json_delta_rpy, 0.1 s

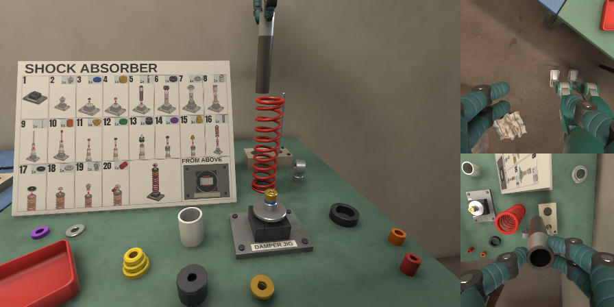R 520 -407 350, 0 -2 -100, 83 -55 1, 20, tips 0 -17 145, 12 18 146, -12 21 146. L 319 301 311, 0 0 -100, 0 -100 0, 60, tips 0 39 145, 12 -38 146, -12 -38 146. Base. Head -38 25. Camera 181 -57 275, 72 -56 -42, -61 -79 0

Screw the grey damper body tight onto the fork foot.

{"right": {"position": {"x": -9.2, "y": 7.3, "z": 9.7}, "rotation": {"roll": 0.0, "pitch": 0.0, "yaw": 3.8}, "grip": 0.04}, "left": {"grip": 0.48}}
